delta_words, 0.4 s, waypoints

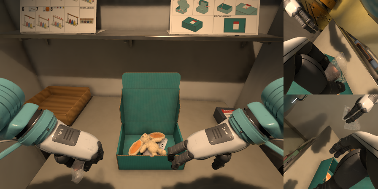R 128 310 185, 0 98 18, -100 -1 3, 83, tips 15 -2 125, 21 96 125, 4 96 125. L -126 313 184, -1 98 18, -100 0 -4, 9, tips 15 -18 124, 21 -41 122, 5 -44 125. Base. Head 0 32. Camera 616, 0 52 85, 100 0 0

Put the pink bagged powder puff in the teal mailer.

R right 0t500500500i500501500m500501499 L right 107 down 40 away 104 tipaway 1 ccw 13 tipright 2 close 9t501493499i499501500m500501499 B500500500 E499500
